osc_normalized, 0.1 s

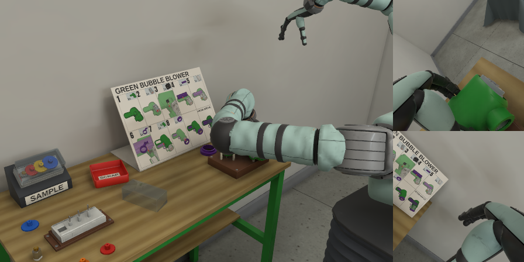R 550 -71 431, 0 0 -100, 100 0 0, 81, tips 13 -10 103, 18 89 104, 3 90 105. L 551 62 72, 3 7 -100, -9 99 7, 55, tips 12 -3 104, 18 -69 105, 3 -73 105. Base. Camera -264 932 674, 72 -54 -43, -59 -81 2

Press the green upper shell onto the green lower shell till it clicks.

[0.000, 0.000, 0.000, 0.000, 0.000, 0.000, -1.00, 0.000, 0.000, 0.000, 0.000, 0.000, 0.000, 0.000, 0.000, 0.000, 0.000, -0.001, -0.009, 0.000, 0.000, 0.000, 0.01, 0.000, 0.000, 0.000, 0.000, 0.000, 0.000, 0.000, 0.000, 0.000, 0.000, 0.000, 0.000]
